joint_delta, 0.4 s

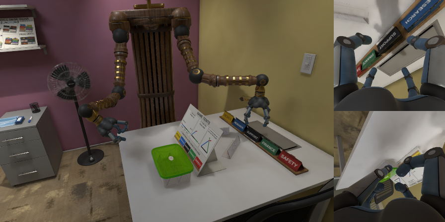R joints 12 24 7 77 38 -112 -103, 687 -236 155, -2 65 -76, -10 75 65, 15, tips 0 0 179, 35 0 132, 0 34 132, -34 0 132. L joints 0 53 79 77 -50 -90 -60, 603 673 154, 2 2 -100, -97 -23 -2, 132, tips 0 76 179, 76 0 179, 0 -76 179, -75 0 179. Torso joints 454. Base. Camera 1748 -27 814, -90 6 -42, 9 99 -5

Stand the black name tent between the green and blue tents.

R500500500500500500500501t500500499i500500500m500500500r500500500 L498513492517486476493499t500500500i500500500m500500500r500500500 B500500500
